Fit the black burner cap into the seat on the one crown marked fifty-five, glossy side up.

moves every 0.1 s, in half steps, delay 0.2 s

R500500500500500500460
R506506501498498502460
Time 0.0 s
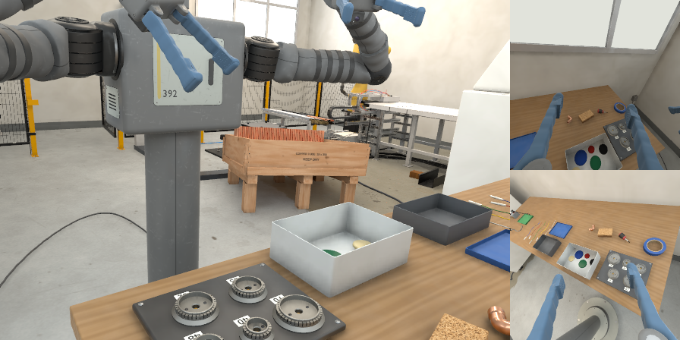C516 R488504408567573489468516407124e384502378 L561474440514534407401503486124e595497556

R516514502495494505460
R532530504491486509500
R552548505488480514500
R566564507483474520460
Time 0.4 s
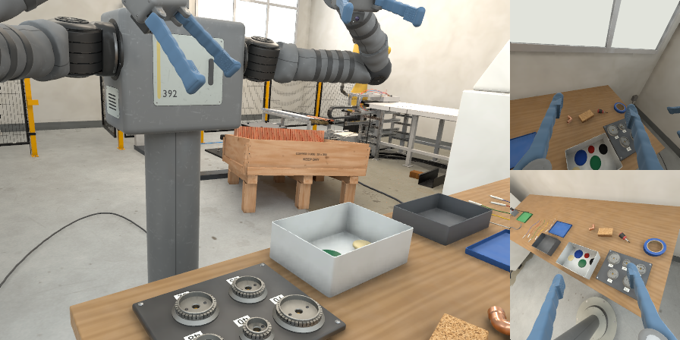C516 R489506408566574489469514406120e385502378 L561474440514534407401503486124e595497556

R576574509479470523478
R581578511476468525500
R583580512476466525500
R583582510476466525500
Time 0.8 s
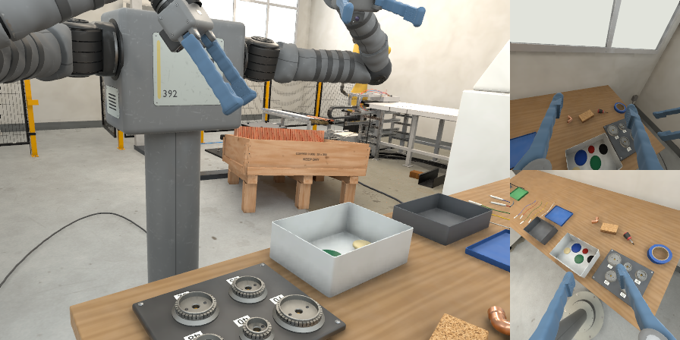C516 R500516409559580491482502402080e396502376 L561474440515534407401503486124e595497555

R583584510476466525500
R583586510476466525500
R581588509476466525500
R578590509476466525500
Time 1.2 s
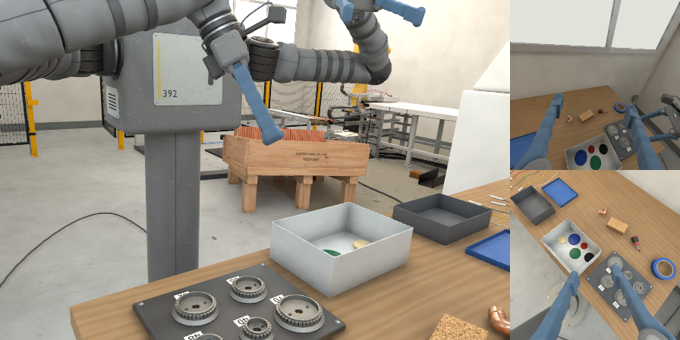C516 R513529411549587491502488401064e412500376 L561474440515534407401503486124e595497555

R572590508476466525500
R564590507484468528500
R555586508494470531500
R548584507503474535500e586512534
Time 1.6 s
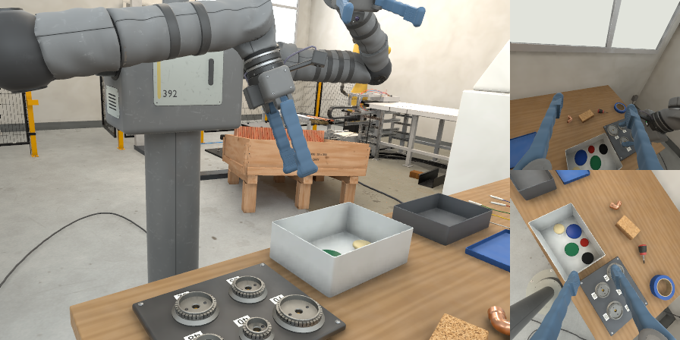C516 R526543412537592488523478405064e428498378 L561474440515534407401503486124e595497555

R543582508509476538500e588514539
R537580507511478538500e587514542
R533576507511480538500
R525564506510484532500
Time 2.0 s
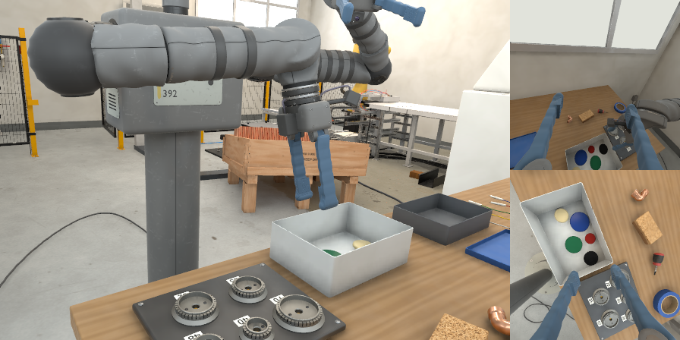C516 R534557413519598493541486410064e443499383 L561474440515534407401503486124e595497555

R518550504507488525500
R510530503504492515500
R506516501
hold
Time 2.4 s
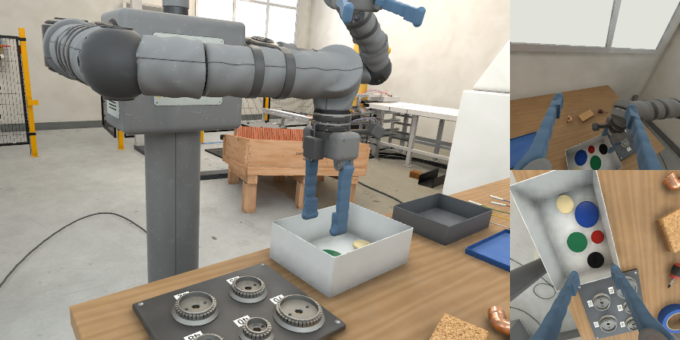C516 R538567414502600500550499413064e455501390 L561474440515534407401503486124e595497555

hold
hold
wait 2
R500514500
R498530500
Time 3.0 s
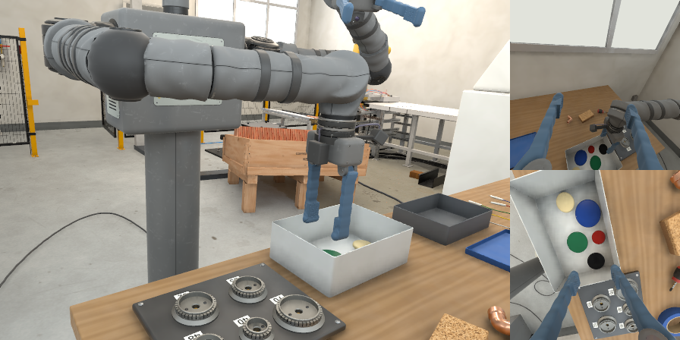C516 R538569414500600500551500414064e458501392 L561474440514534407401503486124e595497556

R498554502
R500574500
R500588500
R500594500
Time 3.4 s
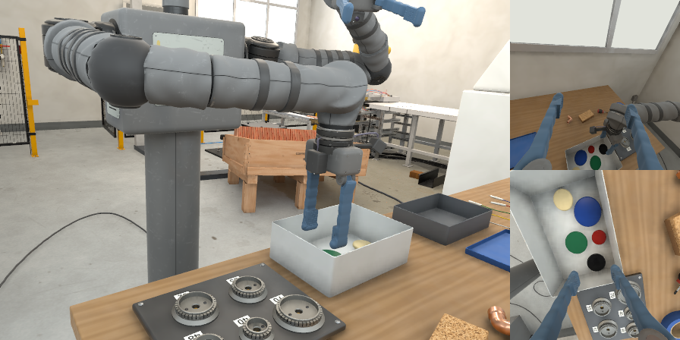C516 R538574414500600500551500414064e457503392 L561474440514534407401503486124e595497556

R500582500
R500564502
R500544500
R500530500e499524506
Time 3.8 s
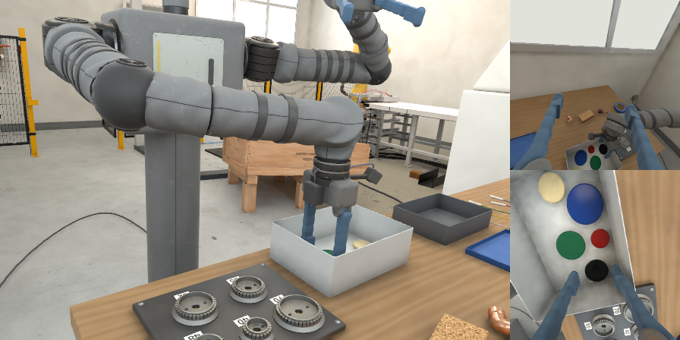C516 R538588414500600500551500414064e458512393 L561474440514534407401503486124e595497556

R500518500e499518504
R500512500
R500510500
hold
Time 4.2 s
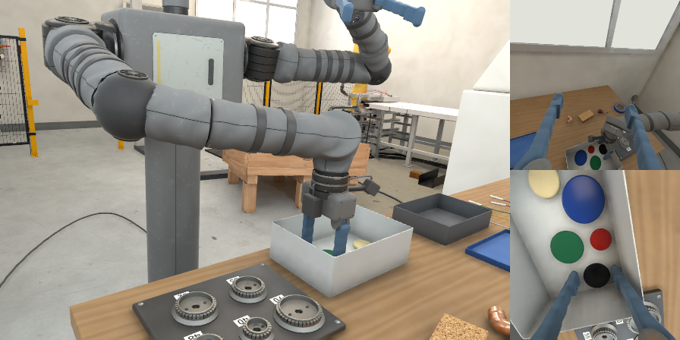C516 R538592414500600500551500414064e458515394 L561474440514534407401503486124e595497556

hold
R500510500500500500490
R500510500500500500490
R500510500500500500490
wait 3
R500510500500500500490
R500510500500500500490
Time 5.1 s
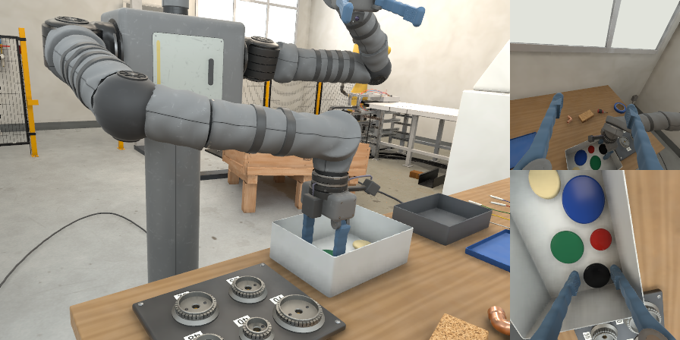C516 R538592414500600500551500414057e458516394 L561474440514534407401503486124e595497556

R500510500500500500490
R500510500500500500490
R498510500500500500490
R498510500500500500490
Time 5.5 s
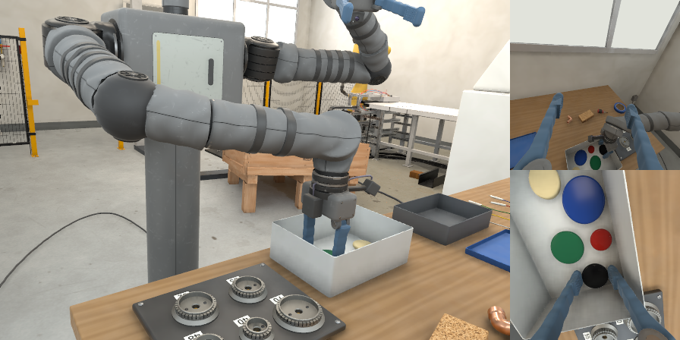C516 R538592414500600500551500414052e458516394 L561474440514534407401503486124e595497556

R498510500500500500490
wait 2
R500500498
R500490498
R502474498
R504454501
R505428505
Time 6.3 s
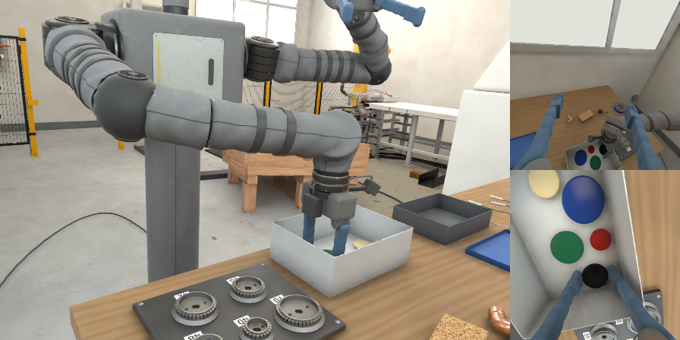C516 R538592414500600500551500414052e458516394 L561474440514534407401503486124e595497556

R507404507
R505384507
R497376504
R470396486500510502500e473442476
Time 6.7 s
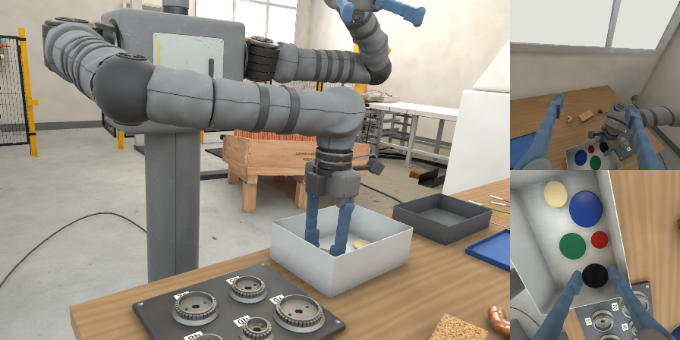C516 R539580415501600500551500414052e458510393 L561474440514534407401503486124e595497556

R436424465500520502500
R408460447500530502500
R394486437502534500500
R386508434502536502500
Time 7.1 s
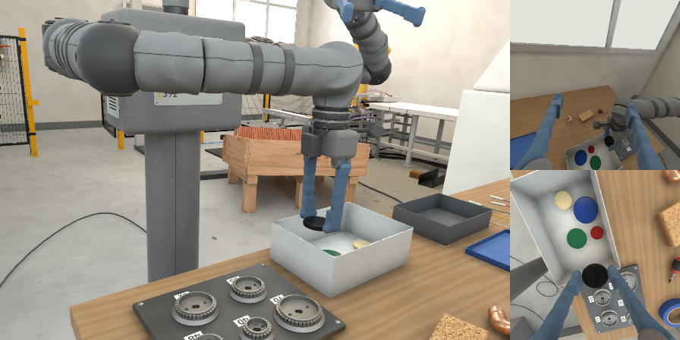C516 R533565412500600499546499411052e455499390 L561474440514534407401503486124e595497556

R386524434502536502500
R397544441500536502500
R416560452500536502500e412548478
R440562467500530502500
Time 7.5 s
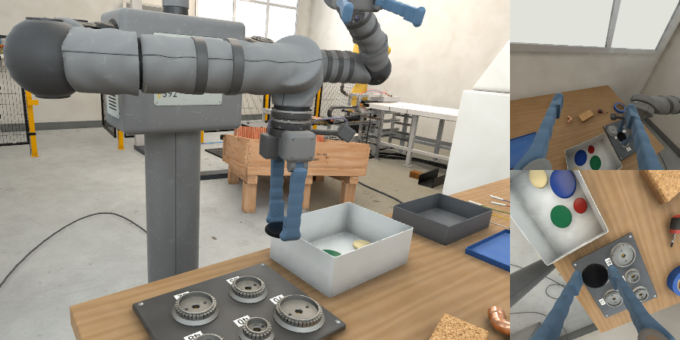C516 R516566401501600500527500404051e437500381 L561474440514534407401503486124e595497556

R463552479500522502500
R479534489
hold
hold
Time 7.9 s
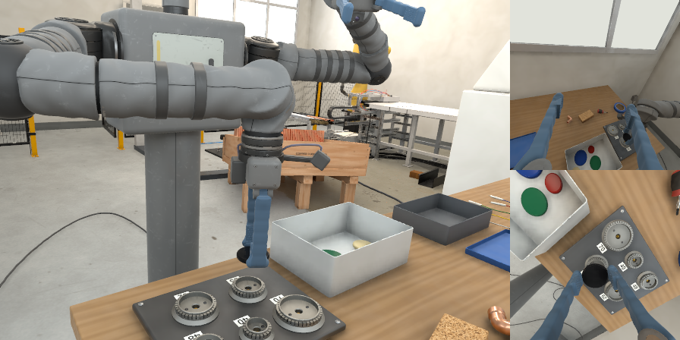C516 R506575396500600500512500401051e425507378 L561474440514534407401503486124e595497556

hold
hold
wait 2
R500516500
R500534500
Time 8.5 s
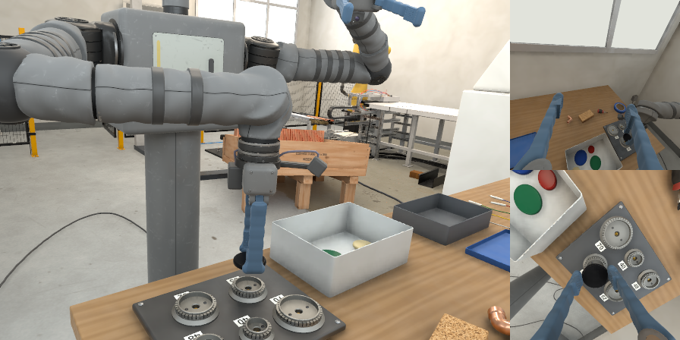C516 R505576396499600500510500401051e424508378 L561474440514534407401503486124e595497556

R500548500
R500550500
R500540500500500498500
R500528500
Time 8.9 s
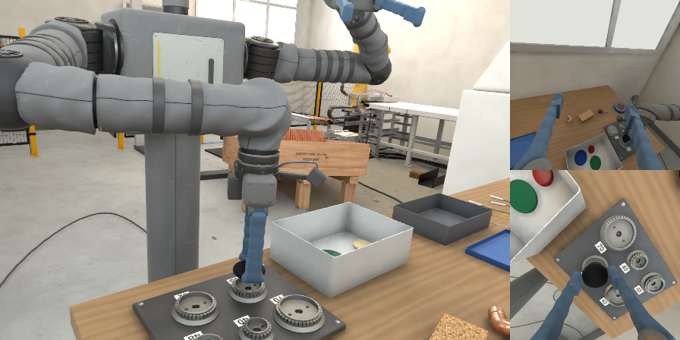C516 R505581396499600500510500401051e424511379 L561474440514534407401503486124e595497556

R500516500
R500512500
R500510500
R498510500
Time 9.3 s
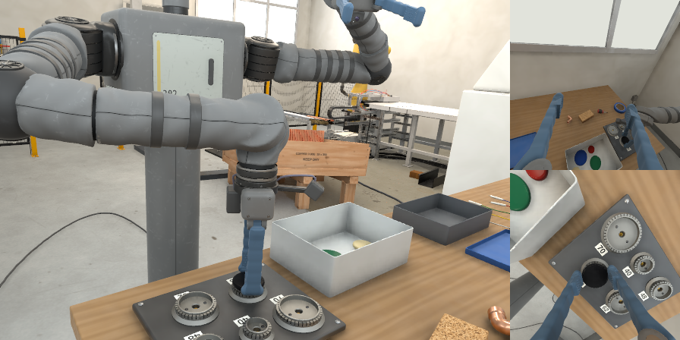C516 R505586396500600500510500401051e423514379 L561474440514534407401503486124e595497556

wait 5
R500500500
hold
hold
hold
R500500500500500500520
hold
hold
hold
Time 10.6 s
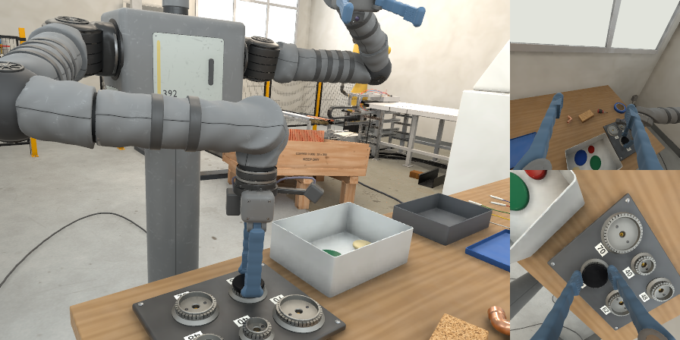C516 R505587396500600500510500401051e423515379 L561474440514534407401503486124e595497556

hold
hold
R500496500
R500486500
R498466500
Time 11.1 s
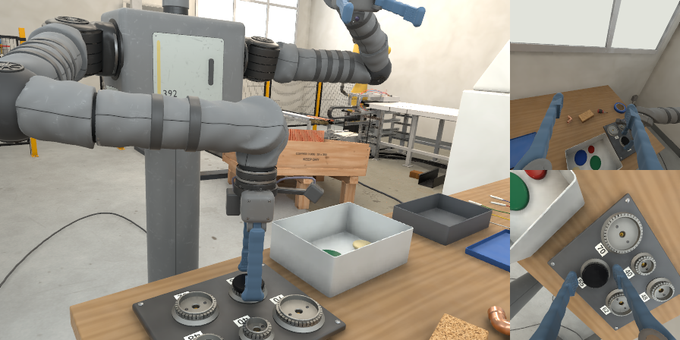C516 R505587396500600500510500401071e423515379 L561474440514534407401503486124e595497556

R495438503498500500500
R491418507495500493500
R486412510488500484500
R480416513482500473500
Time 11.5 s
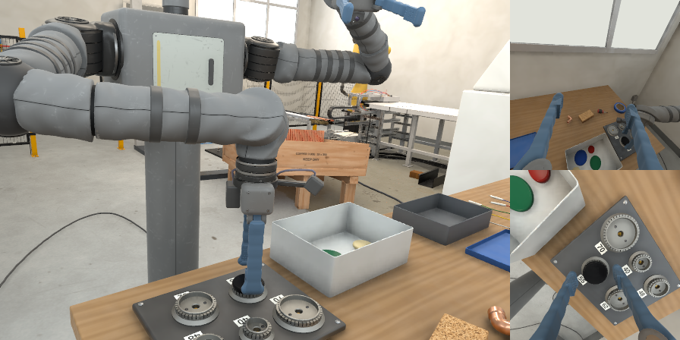C516 R505581396501600499510499401071e422510378 L561474440514534407401503486124e595497556

R475420517476500468500
R473422518475500464500
R473426520476500466500
R475436519480500469500
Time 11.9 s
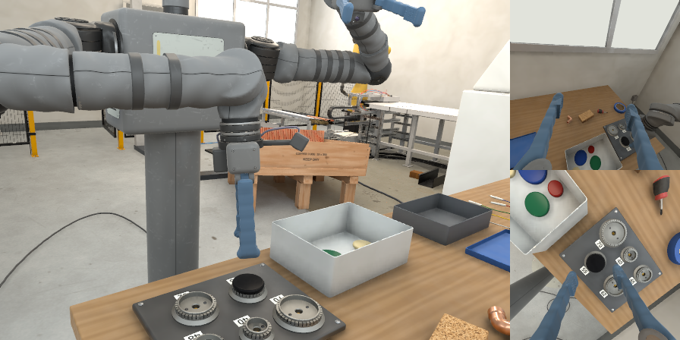C516 R502568398512599491510489401071e415506377 L561474440514534407401503486124e595497556

R482450514485500478500
R486466510488500484500
hold
hold
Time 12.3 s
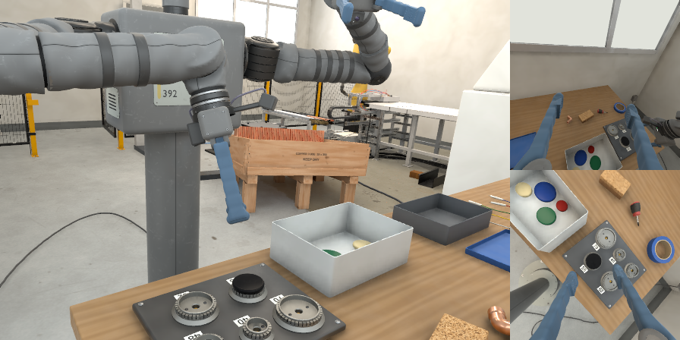C516 R498558401529593479507476403071e405503376 L561474440514534407401503486124e595497556

hold
hold
hold
hold
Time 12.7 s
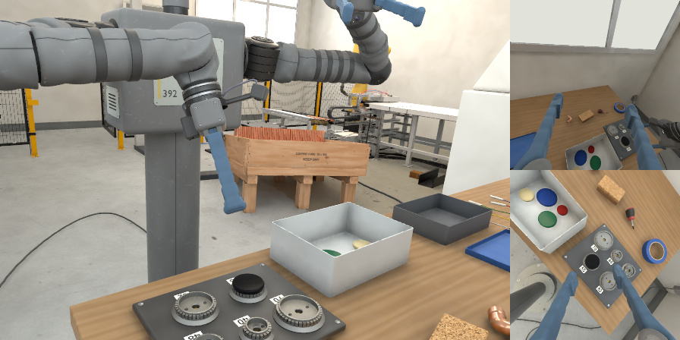C516 R497555401533591476506473404071e403502376 L561474440514534407401503486124e595497556

hold
hold
hold
hold
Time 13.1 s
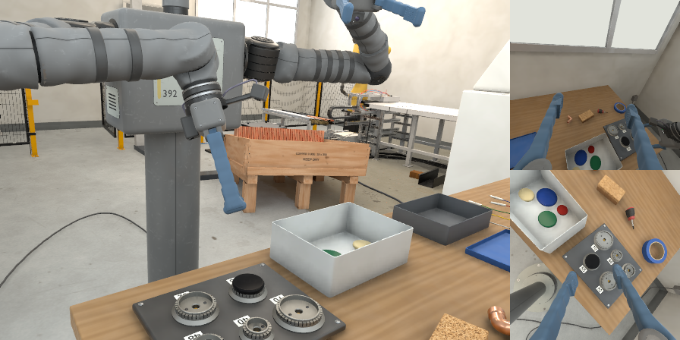C516 R497555401533591476506473404071e403502376 L561474440514534407401503486124e595497556

hold
hold
hold
hold
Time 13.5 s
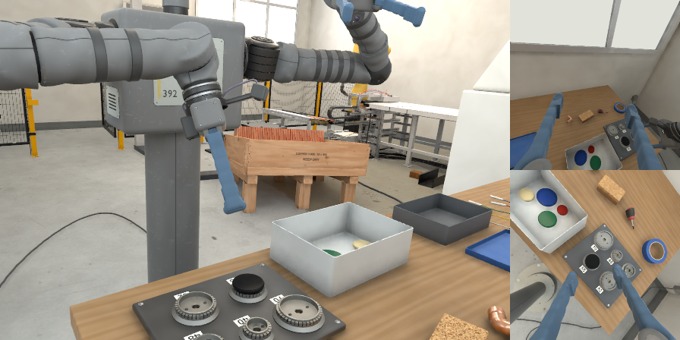C516 R497555401533591476506473404071e403502376 L561474440514534407401503486124e595497556

done
